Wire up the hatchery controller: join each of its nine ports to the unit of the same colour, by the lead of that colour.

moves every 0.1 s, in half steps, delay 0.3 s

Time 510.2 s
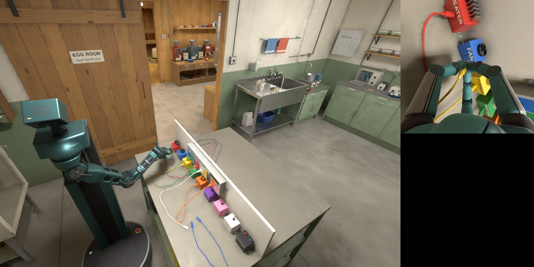C534 R451747538558558558582459459007t500487653i506503650m487508653e388732454

R532496472500522500500
R517498486500512500500
hold
R500500500498502499500
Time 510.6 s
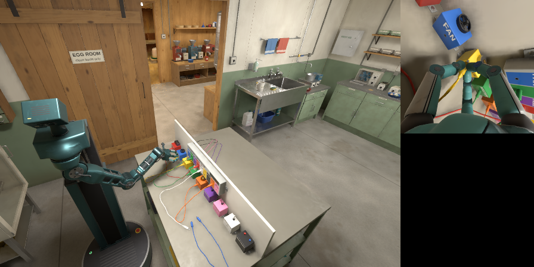C534 R461746529569557544570459442007t500487653i506503650m487508653e388732453

hold
hold
hold
R506502502
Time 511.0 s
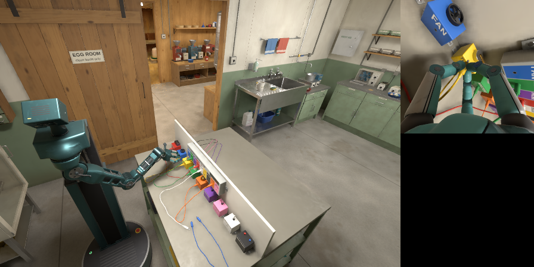C534 R464746527572557539567459438007t500487653i506503650m487508653e389732453

R513502509
R522504514
R530508517500498500500
R530510515
